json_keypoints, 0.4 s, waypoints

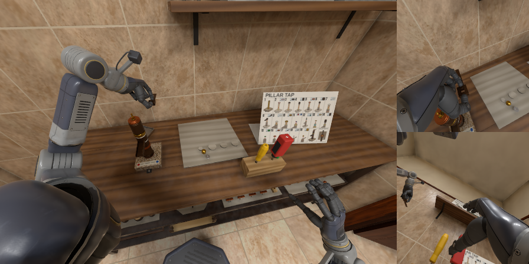R 378 -236 175, 70 71 7, -12 2 99, 96, tips 15 -12 123, 21 106 124, 4 106 125, -13 107 122, -28 104 102. L 491 340 327, 18 -36 -91, -90 -44 0, 12, tips 17 -28 107, 18 -65 108, 6 -45 63, -10 -43 56, -22 -42 51. Base. Head 18 44. Camera 113 25 613, 68 22 -70, 31 -95 0
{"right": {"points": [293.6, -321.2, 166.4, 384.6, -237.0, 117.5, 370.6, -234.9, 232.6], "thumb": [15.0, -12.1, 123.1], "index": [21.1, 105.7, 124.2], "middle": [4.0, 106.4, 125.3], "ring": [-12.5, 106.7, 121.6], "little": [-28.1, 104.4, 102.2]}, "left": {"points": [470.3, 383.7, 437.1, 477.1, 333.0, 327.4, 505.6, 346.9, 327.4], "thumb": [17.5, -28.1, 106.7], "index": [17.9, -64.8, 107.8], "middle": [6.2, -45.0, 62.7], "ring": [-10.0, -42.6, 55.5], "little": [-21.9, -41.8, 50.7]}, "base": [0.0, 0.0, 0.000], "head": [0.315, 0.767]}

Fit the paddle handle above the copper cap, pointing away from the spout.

{"right": {"points": [291.9, -320.8, 167.0, 383.0, -236.6, 118.1, 369.0, -234.5, 233.2], "thumb": [14.9, -12.0, 123.1], "index": [21.1, 105.6, 124.3], "ring": [-12.6, 106.7, 121.6]}, "left": {"points": [468.1, 384.2, 437.3, 480.5, 335.9, 327.7, 498.5, 344.6, 327.7], "thumb": [17.8, -37.1, 102.7], "index": [19.6, -54.9, 102.8], "middle": [6.2, -44.7, 63.1], "ring": [-10.6, -42.1, 55.8], "little": [-21.5, -41.8, 50.6]}, "base": [-17.5, 30.4, 0.087]}
